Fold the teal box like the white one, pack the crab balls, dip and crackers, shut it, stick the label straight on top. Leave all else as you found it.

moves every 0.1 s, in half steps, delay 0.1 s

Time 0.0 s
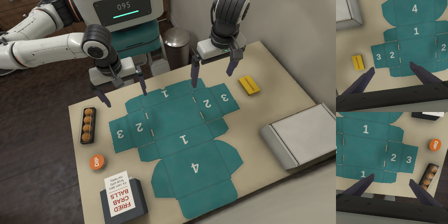C564 R455641333500600500406500467128e380583336 L533632346500600500406500467128e566576413

hold
R500496500 L500496500
R500488500e500488500 L500488500e500488500
R500474500e500474500 L500474500e500474500
R500464500e500464500 L500464500e500464500
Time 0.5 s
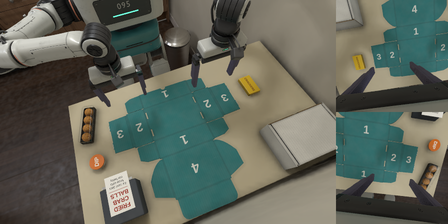C564 R455638333500600500406500467128e380581336 L533629346500600500406500467128e566573413

R500456500e500458500 L500454500e500458500
R500448500e502454501 L500448500e498454499
R500452500e500456500 L500454500e498456499
R500458500e500458500 L500458500e500458500
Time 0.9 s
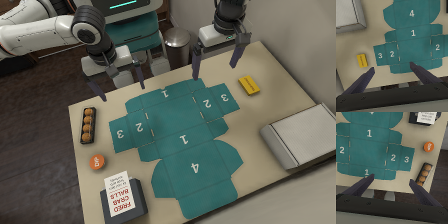C564 R455627333500600500406500467128e380571336 L533619346500600500406500467128e565564413

R500460500e500458500 L500460500e500458500
R500460500e500458500 L500458500e500458500
R500458500e500458500 L500458500e500458500
R500458500e500460500 L500460500e500458500
